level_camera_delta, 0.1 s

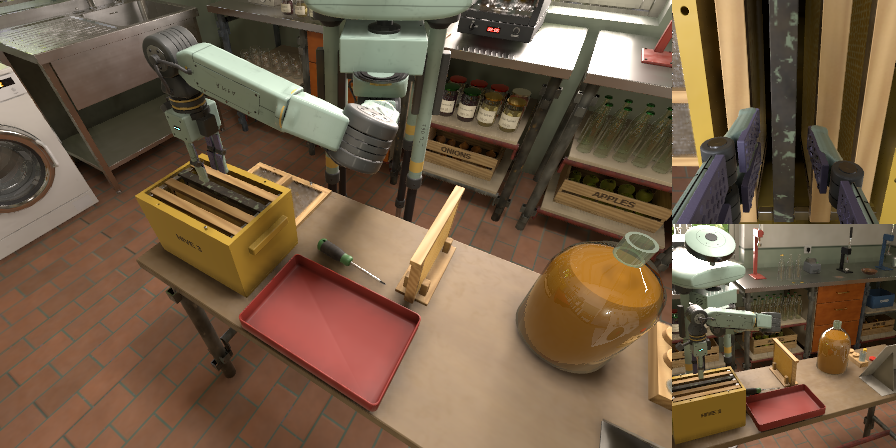R -285 451 631, 0 100 0, -53 0 -85, 33. Base. Camera 686, -1 71 71, 100 1 0

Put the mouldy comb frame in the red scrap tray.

R508524496500499500494 B500500500
